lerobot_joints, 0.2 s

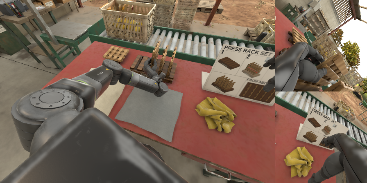R joints 104 40 -76 110 -107 94 -113, 473 -135 1183, 0 0 -100, 100 0 0, 96, tips 15 -12 123, 21 106 124, 4 106 125, -13 107 122, -28 104 102. L joints 60 30 -99 77 -21 -112 -152, 579 318 957, 95 30 12, 31 -95 -8, 9, tips 14 -34 124, 20 -59 126, 3 -58 125, -12 -57 121, -27 -56 109. Torso joints 338. Base. Head 37 54. Camera 57 44 1419, 45 35 -82, 61 -80 -1
{"right_j1.pos": 104.4, "right_j2.pos": 40.5, "right_j3.pos": -76.3, "right_j4.pos": 110.2, "right_j5.pos": -107.3, "right_j6.pos": 94.1, "right_j7.pos": -113.0, "right_grip.pos": 100, "right_thumb_x.pos": 14.9, "right_thumb_y.pos": -12.0, "right_thumb_z.pos": 123.1, "right_index_x.pos": 21.1, "right_index_y.pos": 105.6, "right_index_z.pos": 124.2, "right_middle_x.pos": 3.9, "right_middle_y.pos": 106.3, "right_middle_z.pos": 125.3, "right_ring_x.pos": -12.6, "right_ring_y.pos": 106.7, "right_ring_z.pos": 121.6, "right_little_x.pos": -28.2, "right_little_y.pos": 104.4, "right_little_z.pos": 102.2, "left_j1.pos": 59.5, "left_j2.pos": 29.6, "left_j3.pos": -98.8, "left_j4.pos": 77.0, "left_j5.pos": -21.3, "left_j6.pos": -112.2, "left_j7.pos": -152.3, "left_grip.pos": 10, "left_thumb_x.pos": 14.4, "left_thumb_y.pos": -34.5, "left_thumb_z.pos": 123.9, "left_index_x.pos": 20.2, "left_index_y.pos": -59.3, "left_index_z.pos": 125.7, "left_middle_x.pos": 3.1, "left_middle_y.pos": -58.5, "left_middle_z.pos": 124.5, "left_ring_x.pos": -12.4, "left_ring_y.pos": -57.3, "left_ring_z.pos": 121.4, "left_little_x.pos": -27.3, "left_little_y.pos": -56.3, "left_little_z.pos": 108.9, "t1.pos": 337.9, "forward.pos": 0.0, "left.pos": 0.0, "turn_left.pos": 0.0, "pan.pos": 37.2, "tilt.pos": 54.3}

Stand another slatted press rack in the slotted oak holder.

{"right_j1.pos": 104.4, "right_j2.pos": 40.5, "right_j3.pos": -76.3, "right_j4.pos": 110.2, "right_j5.pos": -107.3, "right_j6.pos": 94.1, "right_j7.pos": -113.0, "right_grip.pos": 100, "right_thumb_x.pos": 14.9, "right_thumb_y.pos": -12.0, "right_thumb_z.pos": 123.1, "right_index_x.pos": 21.1, "right_index_y.pos": 105.6, "right_index_z.pos": 124.3, "right_middle_x.pos": 3.9, "right_middle_y.pos": 106.3, "right_middle_z.pos": 125.3, "right_ring_x.pos": -12.6, "right_ring_y.pos": 106.7, "right_ring_z.pos": 121.6, "right_little_x.pos": -28.2, "right_little_y.pos": 104.3, "right_little_z.pos": 102.2, "left_j1.pos": 59.1, "left_j2.pos": 29.0, "left_j3.pos": -98.8, "left_j4.pos": 75.1, "left_j5.pos": -21.4, "left_j6.pos": -111.3, "left_j7.pos": -151.6, "left_grip.pos": 0, "left_thumb_x.pos": 18.4, "left_thumb_y.pos": -75.5, "left_thumb_z.pos": 100.9, "left_index_x.pos": 19.6, "left_index_y.pos": -33.8, "left_index_z.pos": 113.6, "left_middle_x.pos": 4.0, "left_middle_y.pos": -49.5, "left_middle_z.pos": 120.6, "left_ring_x.pos": -11.5, "left_ring_y.pos": -53.0, "left_ring_z.pos": 119.5, "left_little_x.pos": -28.3, "left_little_y.pos": -54.3, "left_little_z.pos": 108.9, "t1.pos": 337.9, "forward.pos": 0.1, "left.pos": 0.0, "turn_left.pos": 0.0, "pan.pos": 37.2, "tilt.pos": 54.3}
